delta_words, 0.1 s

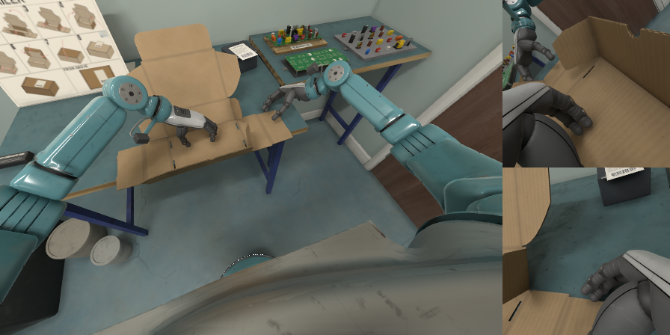R 67 409 466, -69 58 -44, -34 28 90, 63, tips 15 8 125, 21 85 126, 5 87 125. L -165 422 348, -1 100 7, -94 1 -33, 61, tips 15 -9 124, 22 -84 125, 4 -85 125. Base. Camera 1220, 0 86 51, 100 0 0

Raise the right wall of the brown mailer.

R right 6 down 3 near 15 tipnear 1 close 1t500500499i500500500m499499501 L down 3 tipaway 0 close 2t501499500i500500500m500500500 B500500500
